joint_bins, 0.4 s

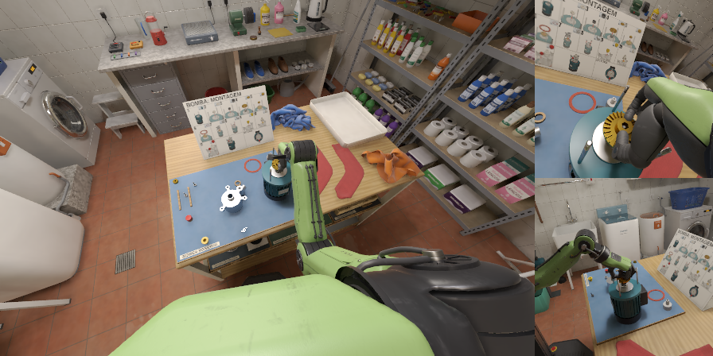R joints 15 -3 108 -85 11, 551 -122 220, 2 17 -99, 99 -14 0, 8, tips 18 30 106, 18 63 108, 6 44 63, -10 43 56. Torso joints 876. Base. Head -8 57. Camera 120 -10 798, 54 -8 -84, -15 -99 0

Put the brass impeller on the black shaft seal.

126 128 124 134 128 0 128 128 128 128 128 128 128 128 128 128 128 128 128 128 128 128 128 128
